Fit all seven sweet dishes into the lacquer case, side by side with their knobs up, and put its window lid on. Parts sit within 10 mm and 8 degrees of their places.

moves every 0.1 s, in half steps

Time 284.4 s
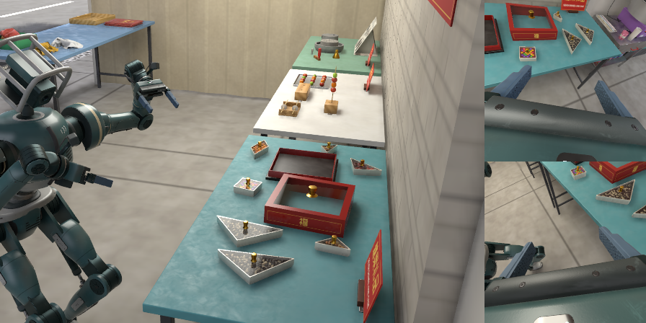C523 R405660584547556568583496445110e325680544 L437646708561550438431496428110e400682781

hold
R500498500 L500496500
R500490500e500490500 L500490500e500490500
R500478500e500476500 L500478500e500478500
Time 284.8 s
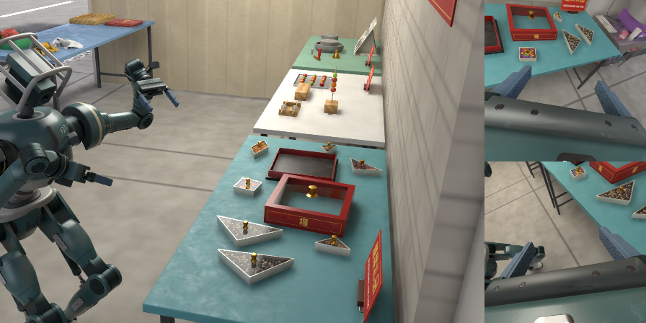C523 R405659584547556568583496445110e325679544 L437645708560550438430496428110e400681781

R500466500e500466500 L500468500e500468500
R500458500e502460500 L500458500e500458500
R500450500e504454501 L500450500e502448502
R500454500e502458500 L500454500e502454500
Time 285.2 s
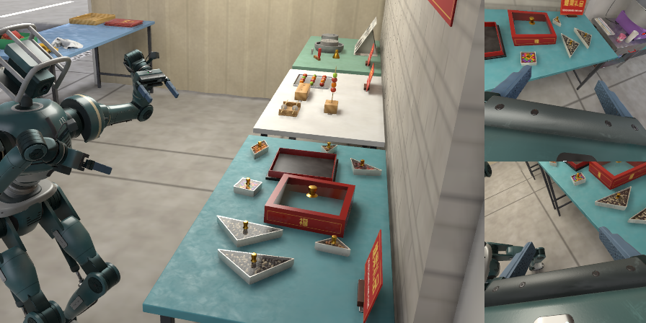C523 R405649584548556568583496445110e325671544 L437635708561550438430496428110e400672782

R500458500e502460500 L500458500e500460500
R500460500e500460500 L500460500e500460500
R500464500e498464500 L500466500e500466500
R500464500e500464500 L500464500e500464500
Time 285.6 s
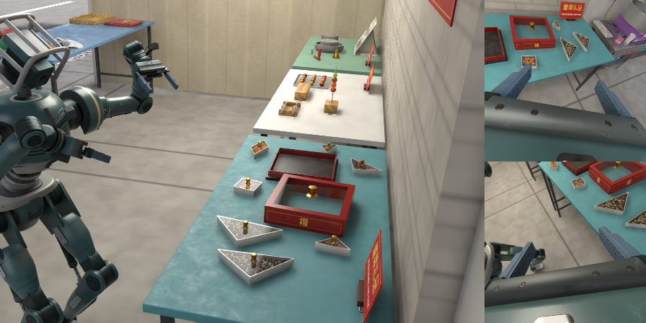C523 R405641584548556568583496445110e325662544 L437628708561550438430496428110e400664782

R500462500e500462500 L500462500e500462500
R500462500e500462500 L500462500e500462500
R500464500e500462500 L500462500e500462500
R500464500e500464500 L500464500e500464500
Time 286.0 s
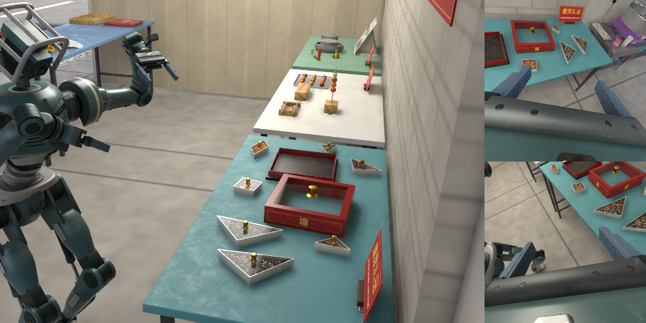C523 R405632584547556568583496445110e325654544 L437618708561550438430496428110e400656782

R500466500e498466500 L500466500e500466500
R500462500e500464500 L500464500e500464500
R500466500e498466500 L500466500e500466500
R500464500e500464500 L500464500e500464500
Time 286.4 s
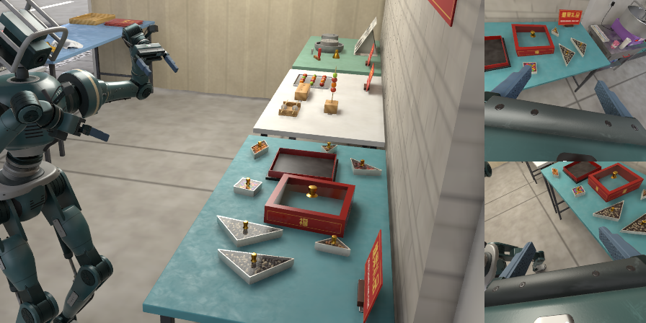C523 R405625584547556568583496445110e325647544 L437611708561550438430496428110e400648782

R500466500e500466500 L500466500e500466500
R500466500e500466500 L500466500e500466500
R500466500e500466500 L500466500e500466500
R500466500e498466500 L500466500e500466500
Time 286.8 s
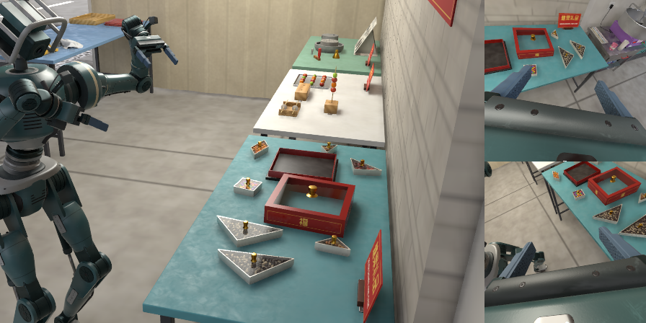C523 R405617584548556568583496445110e325639544 L437604708561550438430496428110e400641782

R500464500e500464500 L500464500e500464500
R500466500e500464500 L500466500e500466500
R500466500e500466500 L500466500e500466500
R500474500e496470501 L500472500e498474498
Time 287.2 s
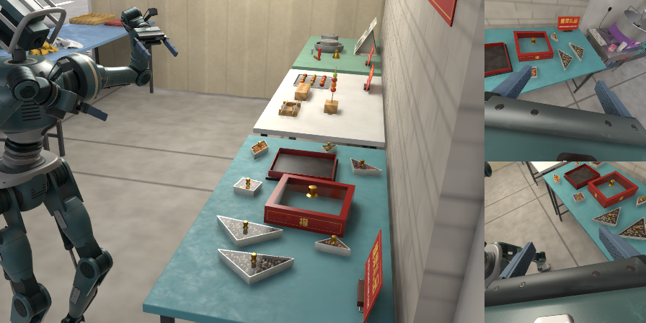C523 R405610584548556568583496445110e325632544 L437596708561550438430496428110e400633782

R500484500e494478499 L500482500e498484498
R500494500
hold
hold
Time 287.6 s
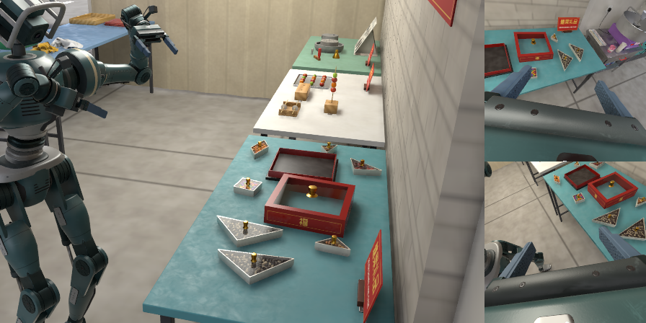C523 R405609584547556568583496445110e324629544 L437595708561550438431496428110e400631781

hold
hold
B501500501
B507502504
B517506510
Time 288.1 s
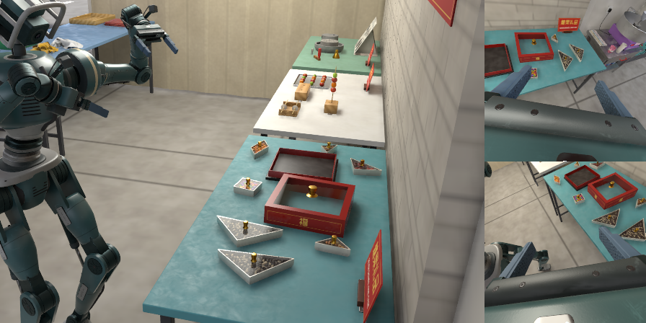C523 R407609584547556568584496445110e326629544 L438595709561550439431496428110e400631781

B529510516
B539513522
B548516528
B554519532
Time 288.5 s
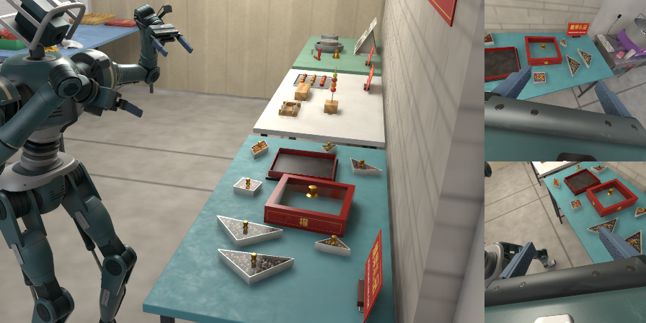C523 R432609587542556571587496451110e350629541 L454595713565550443436496423110e409631783

B559521534
B561522536
B564523538
B563523537
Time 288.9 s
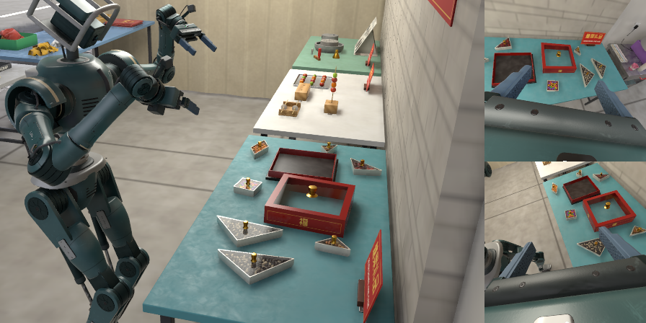C523 R468609595534556575592497461110e391629541 L477595723571550451445496417110e424631787

B559522535
B556520533
B548517528
B540514523
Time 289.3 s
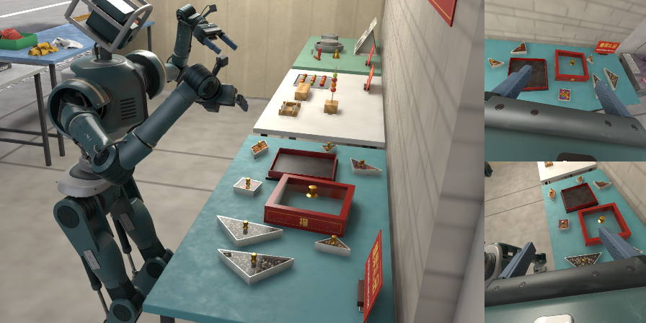C523 R496609604527556578595497469110e429629544 L494595732575550457452495412110e438631792

B531511518
B521507513
B511503507
hold
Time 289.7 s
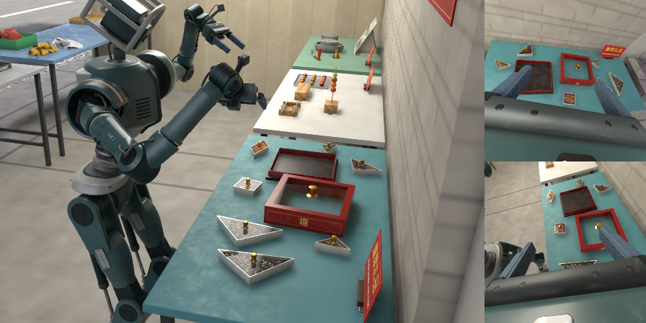C523 R509609609524556579596497473110e444629546 L502595737576550460456495410110e443631795

hold
hold
hold
hold
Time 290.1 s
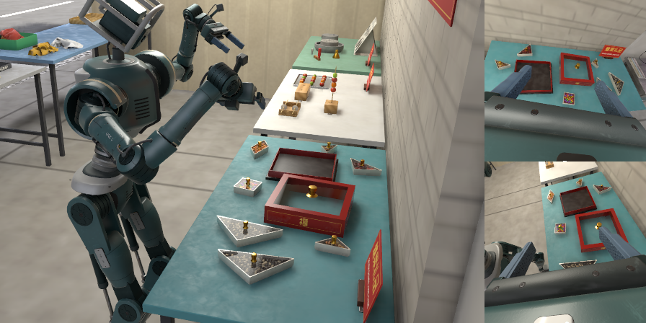C523 R509609609524556579596496473110e444629546 L501595737576550460456496410110e443631795

hold
hold
R493512487500504500500 L514518497500502502460
R485528471498510500500 L527538492502506502460
R474544450497520503500 L542560486503512503460
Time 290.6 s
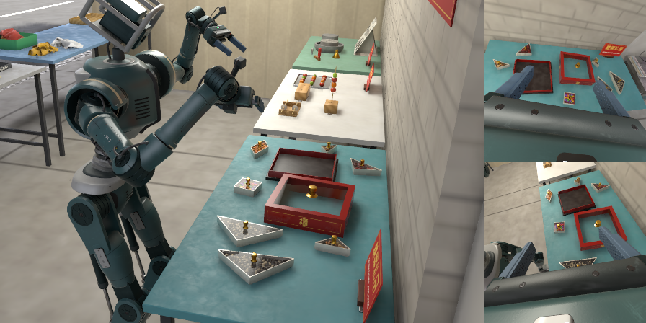C523 R508611607526556578596496471110e440631544 L503598736576551459455496411104e443633795

R467556438497528503500 L551578482503516505460
R464564430495532503500 L554590477506518507461
R461566429495532503500 L550594474506520507500
R461566427495532503500 L545598473505520505500
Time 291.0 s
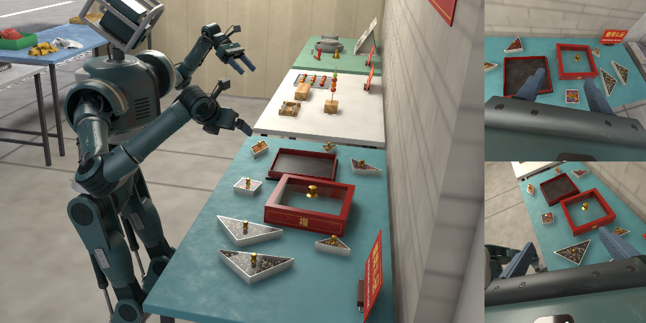C523 R500625592542560568586497449110e417633535 L515617731566556451443496418064e440641793

R461566427495532505500 L540600470505518505500e487512499
R461566427497532505500 L535602465507520505500e490500502
R461566427497532505500 L528602463507520505500
R461566427495532505500e391354517 L522604462507520505500
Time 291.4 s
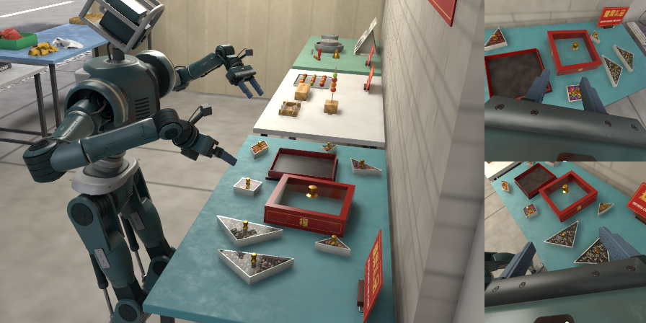C523 R491639576555563555572498430110e389618532 L523639724557561445431498427052e439642793

R461566427495532505500e420374528 L513602460507518505500
R461566421497534505500e444408531 L506604455507518505500
R459568419497534507500e459438528 L500602453507520505500
R460566425497532507500e468462522 L494596454507518505500e531474499
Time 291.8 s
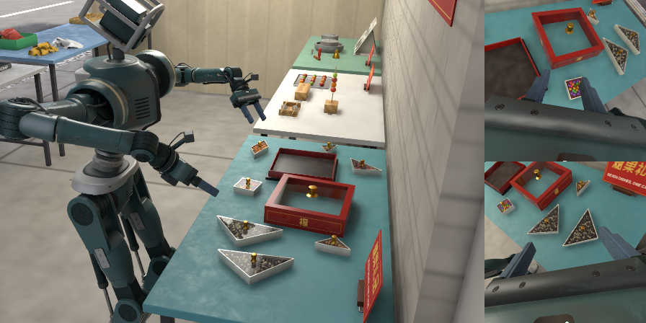C523 R483653561563567539553499415110e375598538 L525660715546566441422499438052e441636794

R462564431497530505500 L488594458507518505500e530516487
R464562432497530505500 L482592455507518505500e523556476
R464560432499530506500 L476592448507518503500
R469552444499524506500 L470592447509518502500
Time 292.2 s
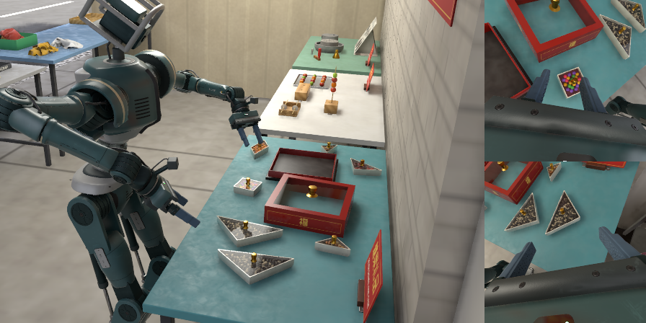C523 R475666546568569524533500406110e371594541 L521681705536570439414499449052e447645790

R477536460499516504500 L466588448509518502500
R487518480 L470568460507514503500
R496506493500502500500 L477548470505510503500
L486526485
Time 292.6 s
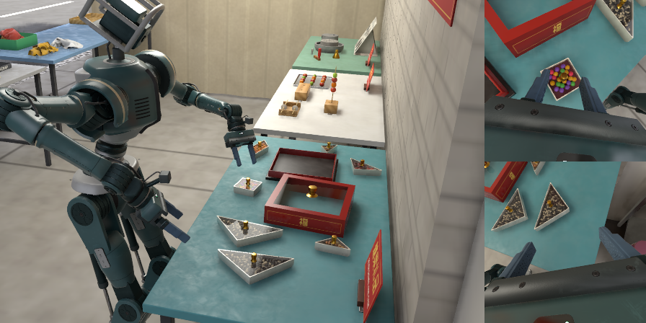C523 R472671540568571518526500403110e370594541 L515696696528574439409500458052e448656784

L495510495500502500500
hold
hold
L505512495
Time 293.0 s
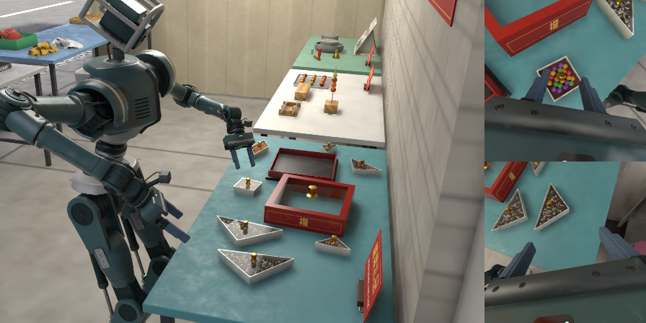C523 R472671540569570518526500403110e370594541 L514697695528574439409500459052e448657784

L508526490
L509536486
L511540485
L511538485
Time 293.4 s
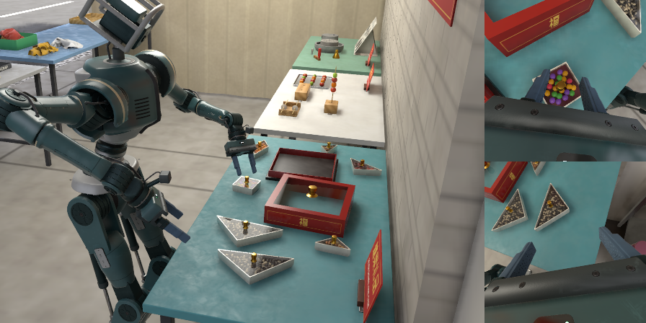C523 R472671540568570519526500404110e371594541 L516704692528574439409500459052e448662780

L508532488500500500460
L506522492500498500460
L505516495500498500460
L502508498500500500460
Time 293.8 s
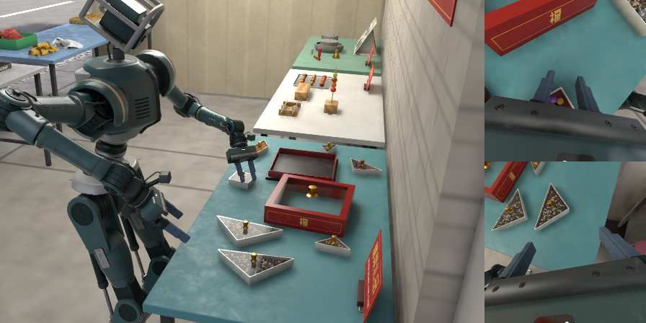C523 R472671540568571519526500404110e371594541 L518709690528574439409500458032e449665777

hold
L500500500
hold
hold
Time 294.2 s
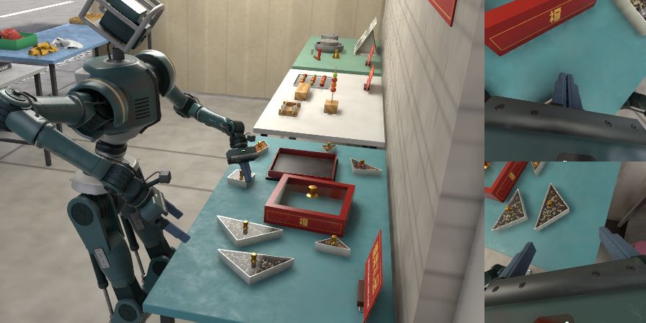C523 R472671540568571519526500404110e370594541 L518710690528574439409500459000e449665777

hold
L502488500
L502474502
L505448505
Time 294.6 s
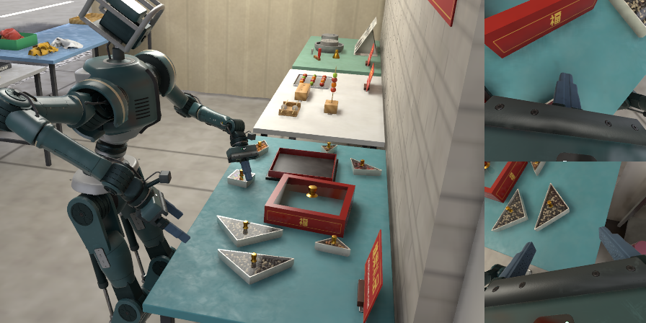C523 R472671540568570519526500404110e370594541 L518707690528574439409500459000e449665777

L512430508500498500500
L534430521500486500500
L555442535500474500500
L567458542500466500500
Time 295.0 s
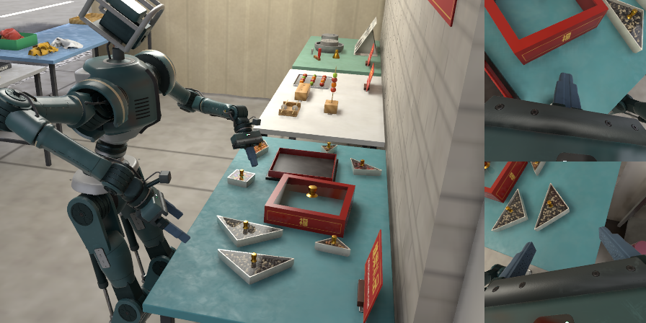C523 R472671540568570519526500404110e370594541 L525693695534574442413500450000e453660779

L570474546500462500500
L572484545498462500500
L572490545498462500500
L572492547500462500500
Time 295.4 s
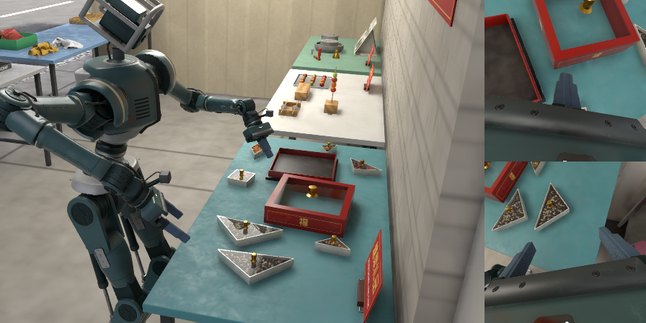C523 R472671540568570519526500404110e370594541 L540689704548574453430499428000e456660778

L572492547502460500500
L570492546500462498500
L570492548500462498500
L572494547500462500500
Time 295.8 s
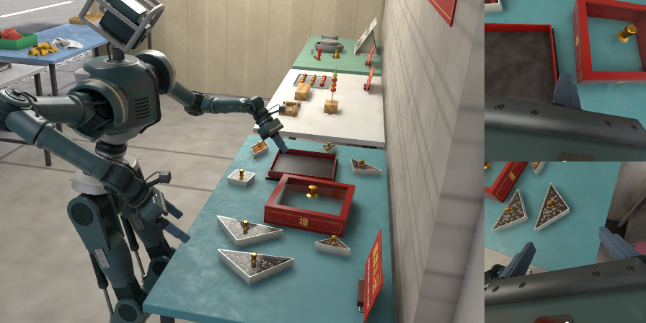C523 R472671540568570519526500404110e371594541 L553688713558574466450499413000e460662773

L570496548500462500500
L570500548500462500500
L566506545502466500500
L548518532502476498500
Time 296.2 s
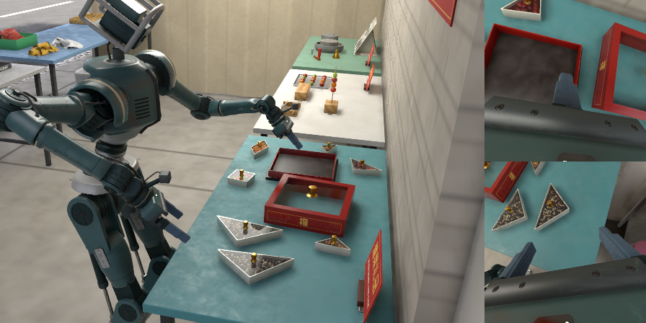C523 R472671540568570519526500404110e370594541 L568687723565574483476499403000e468664766

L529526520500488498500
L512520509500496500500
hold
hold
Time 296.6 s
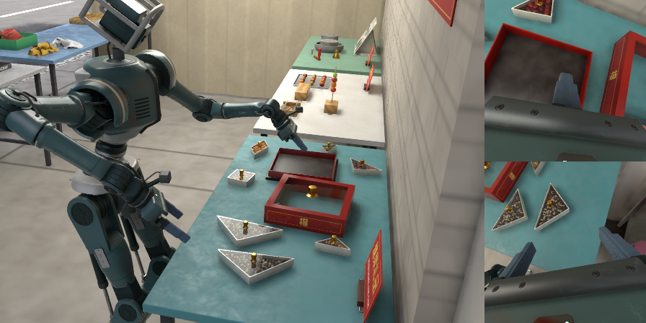C523 R472671540568571519526500404110e370594541 L573691727567574489484499401000e469665764

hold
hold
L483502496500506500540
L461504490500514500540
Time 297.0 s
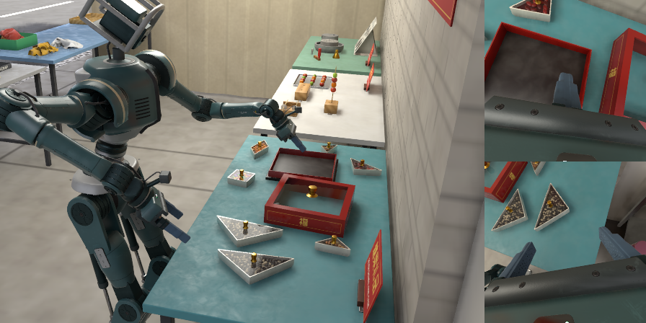C523 R472671540568571519526500404110e370594541 L571691726566574487481499402000e468665764

L437508486500524500540
L423510485500530500540
L414512483500534500540
L412510481500536500540
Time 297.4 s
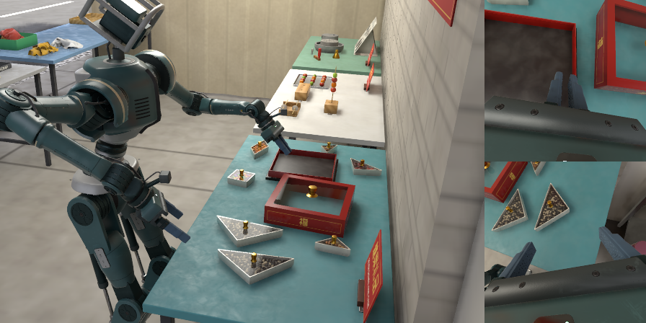C523 R472671540568570519526500404110e370594541 L557693723563574475463500407012e457662775

L411510479500536500540
L411512479500536502500e453466546
L411512479500538502500
L414512481500536500500
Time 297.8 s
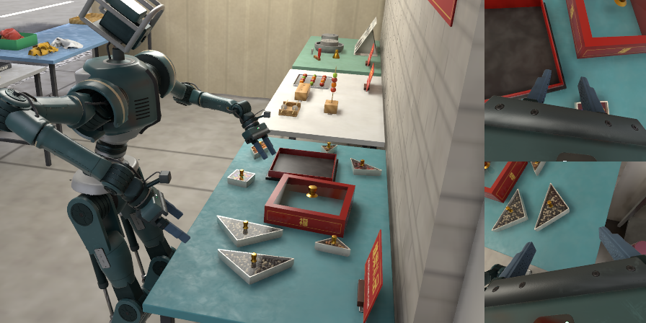C523 R472671540568570519526500404110e370594541 L536696719553574458437500422052e447655785

L410512482500536500500
L410512482500536500500
L414510483500536500500
L418512484500534502500
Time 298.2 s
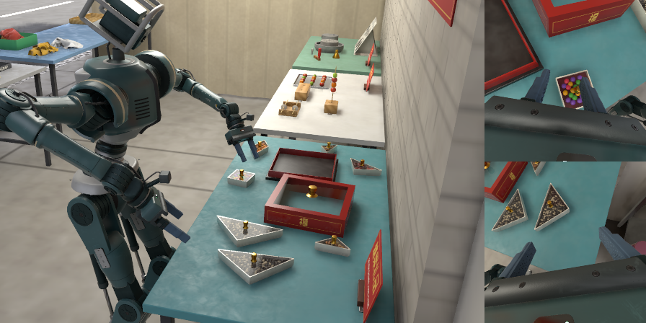C523 R472671540568570519526500404110e370594541 L517698715540574446419501441052e441642793

L435510486500526502500
L455506490500516500500
L474502494500508500500
L491500498
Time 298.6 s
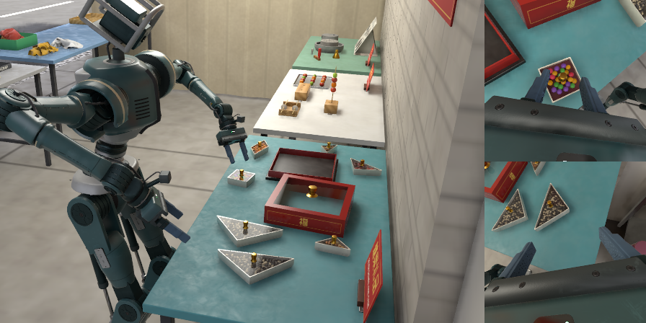C523 R472671540568570519526500404110e370594541 L509699713534574442413501450052e440633795

hold
hold
L505518495
L509534488
L513540483
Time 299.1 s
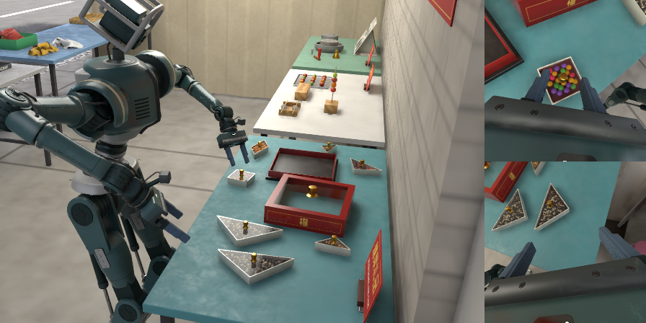C523 R472671540568570519526500404110e370594541 L510703712534574442413500450052e440640794

L511540485500500500460
L508532488500500500460
L505522493500500500460
L503510495500500500461
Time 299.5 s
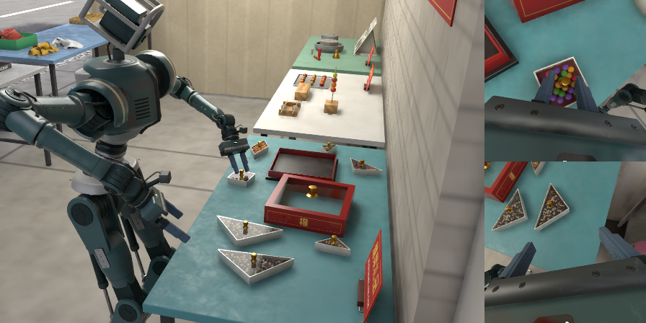C523 R472671540568571519526500404110e370594541 L512709709534574442413500450030e439650790

hold
hold
hold
hold
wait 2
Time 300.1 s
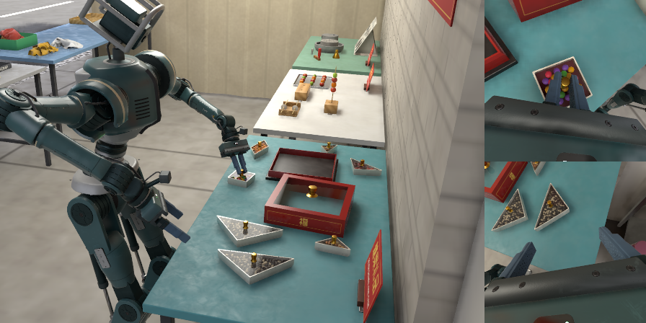C523 R472671540568570519526500404110e370594541 L512710709533574442413500450015e439650790

L500490502
L502476502
L513454503500498500500
L526436506500494500500
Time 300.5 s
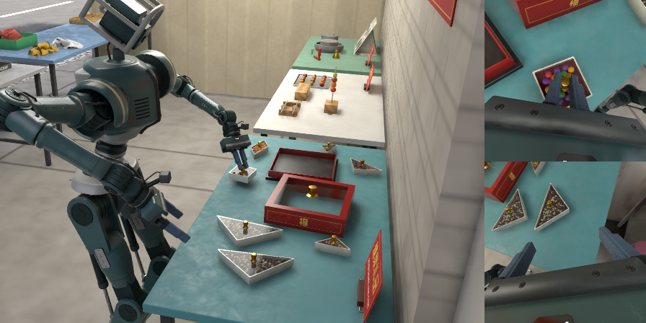C523 R472671540568570519526500404110e370594541 L514703709534574443414500449015e440647791

L548438512500482500500
L564452518500472500500
L574464520498464498500
L575474522498462498500
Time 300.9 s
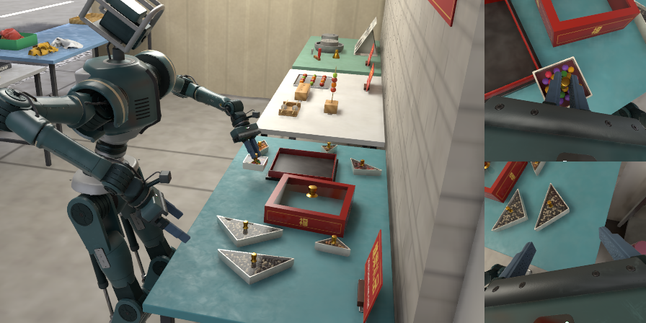C523 R472671540568570519526500404110e370594541 L527694713546574451427500432015e444648790

L577482522500462500500
L577486522500464500500
L577486522500462500500
L575486524500462500500
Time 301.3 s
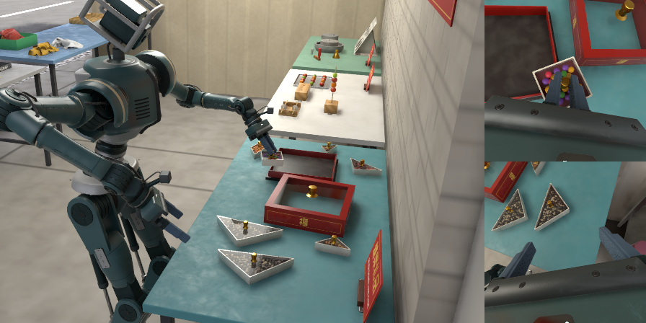C523 R472671540568571519526500404110e370594541 L541691717556574463445499416015e450657783

L575486524500462498500
L577486523500462498500
L575490522500464500500
L577490522500464500500
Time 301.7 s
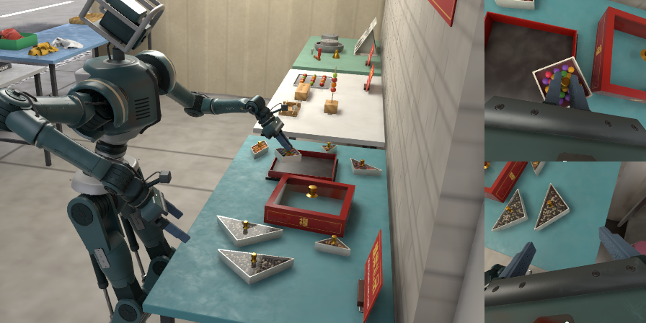C523 R472671540568571519526500404110e370594541 L557688722564574480470499404015e460663773

L577496522500464498500
L571502523500466498500
L551514517500476500500
L531522509500488500500
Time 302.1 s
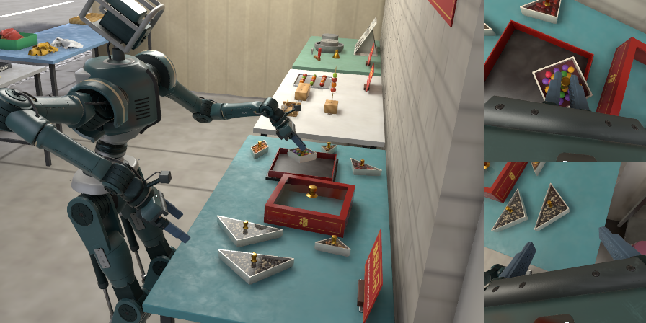C523 R472671540568571519526500403110e370594541 L572690727567574496494499400015e469666763

L513518505
hold
hold
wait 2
L499510496504500499500
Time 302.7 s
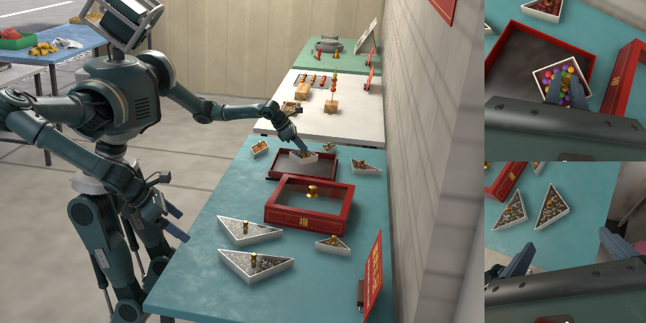C523 R472671540568571519526500404110e370594541 L574691727567574496495499400015e470666762

L499522494504498501500
L499532494
L500532500
L498530500
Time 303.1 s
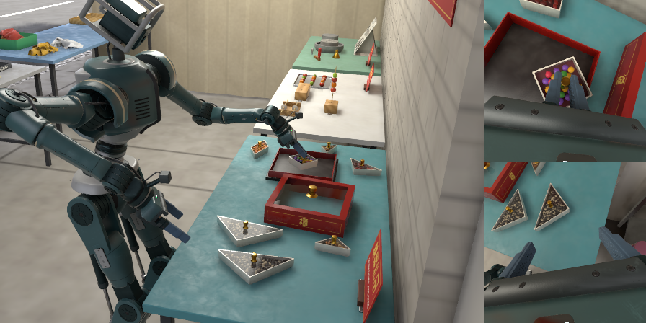C523 R472671540568570519526500404110e370594541 L574697727567574498496501400015e469668760

L498528500
L500528500502500500500
L500528500
L500524500
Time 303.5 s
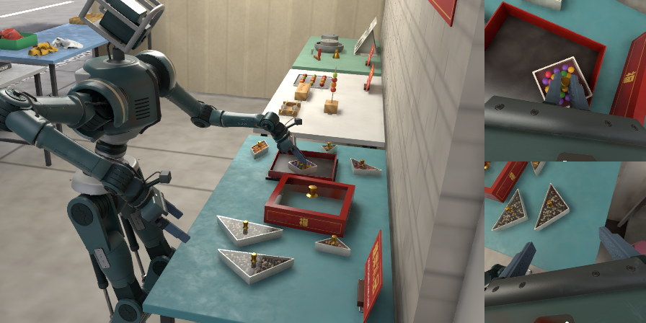C523 R472671540568571519526500404110e370594541 L573703726567574498496502400015e468670759

L500518500
L500510500
L500506500500500500521
hold
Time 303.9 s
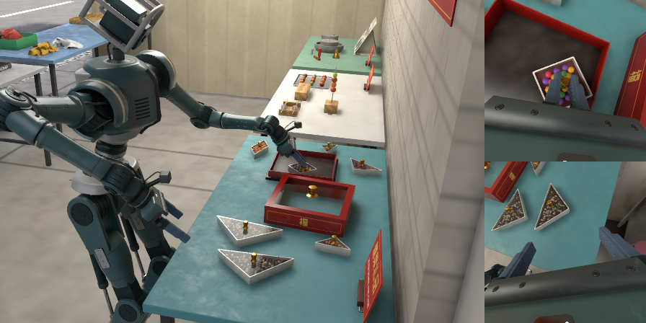C523 R472671540568570519526500404110e370594541 L574706727567574498496502400019e468670758

hold
hold
hold
hold
